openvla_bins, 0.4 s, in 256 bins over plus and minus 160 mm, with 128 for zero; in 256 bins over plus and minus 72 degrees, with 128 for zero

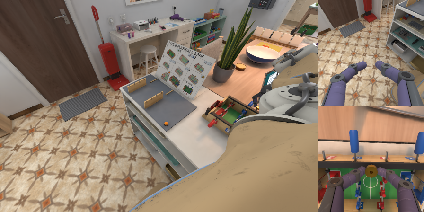R 574 5 721, 0 67 74, 64 57 -51, 20, tips 0 -18 146, 0 19 146. L -544 312 308, -7 -14 99, 100 -7 6, 17, tips 0 17 146, 0 -17 146. Base. Head -40 48. Camera 654, 0 -67 -74

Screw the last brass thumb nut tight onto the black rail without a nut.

128 132 132 128 128 128 11 128 128 128 128 128 128 128 128 128 128 128 128 35 128 128 128 128 128 128 128 128 128 128 128
